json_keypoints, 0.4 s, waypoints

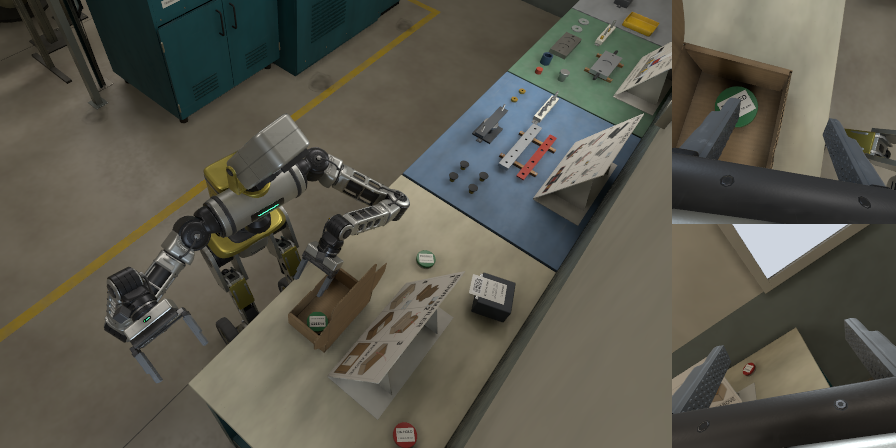R 419 -428 422, 97 6 -25, -1 -96 -28, 110. L 333 -10 149, 13 -62 -78, -98 -21 1, 80. Base. Camera 863 -436 1444, -41 40 -82, 63 77 6
{"right": {"points": [302.5, -435.6, 451.4, 419.4, -366.0, 439.7, 417.8, -490.9, 403.6]}, "left": {"points": [318.0, 63.8, 242.4, 284.4, -20.9, 149.6, 382.3, 0.5, 148.7]}, "base": [0.0, 0.0, 0.000]}

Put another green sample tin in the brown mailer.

{"right": {"points": [299.2, -433.9, 453.2, 416.0, -364.4, 441.9, 414.6, -489.3, 405.9]}, "left": {"points": [315.3, 65.6, 243.1, 282.0, -19.2, 150.3, 379.9, 2.2, 149.8]}, "base": [-84.1, -5.7, 0.142]}
